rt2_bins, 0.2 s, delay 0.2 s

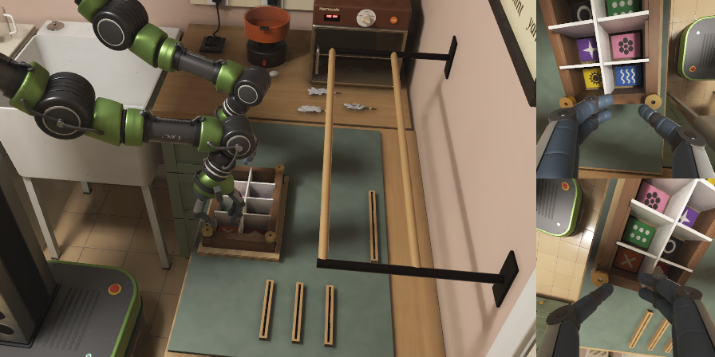R 637 -113 112, 10 3 -99, 88 46 10, 33, tips 0 -26 145, 12 25 147, -12 25 147. L 637 111 111, 11 -2 -99, -98 15 -12, 34, tips 0 26 145, 12 -25 146, -12 -26 147. Base. Camera 851 -977 1091, -9 72 -69, 99 13 1

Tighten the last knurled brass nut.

0 126 128 130 125 130 178 187 128 128 128 128 128 128 128 128 128 126 129 129 125 131 178 186 128 128 128 128 128 128 128 128 128 128 128 128
